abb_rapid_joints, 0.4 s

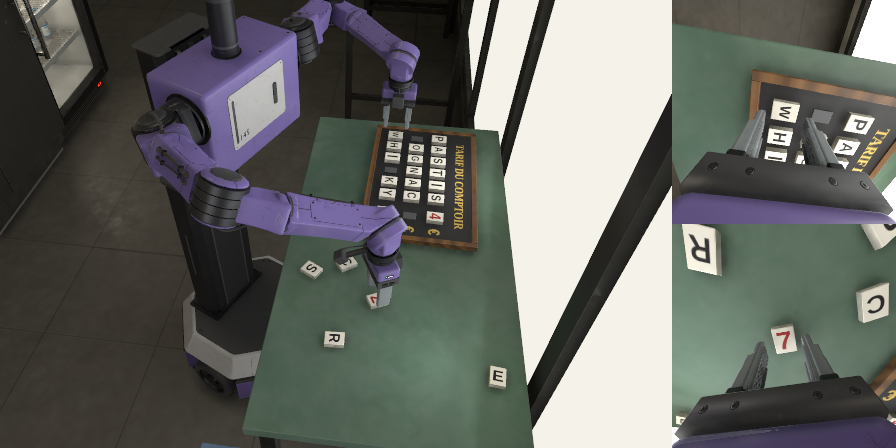R joints 105 27 55 86 -52 -75 20, 550 -139 862, 0 0 -100, -78 63 0, 48. L joints 104 115 67 138 45 106 105, 295 409 892, 0 0 -100, 91 40 0, 51. Torso joints 741. Base. Camera 896 -861 1896, -37 59 -72, 84 54 1
T_ROB_R: MoveAbsJ [105.0,27.0,54.9,85.6,-51.8,-75.2,20.4], vmax, fine, tool0;
T_ROB_R: g_MoveTo 48.0;
T_ROB_L: MoveAbsJ [104.3,115.0,66.7,137.8,44.7,106.1,104.5], vmax, fine, tool0;
T_ROB_L: g_MoveTo 51.3;
Set_torso [740.7];
Set_base [0.0,0.0,0.0];

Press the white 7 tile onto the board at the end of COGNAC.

T_ROB_R: MoveAbsJ [103.4,26.1,54.2,84.7,-53.3,-73.2,20.0], vmax, fine, tool0;
T_ROB_L: MoveAbsJ [104.3,114.9,66.7,137.7,44.7,106.1,104.5], vmax, fine, tool0;
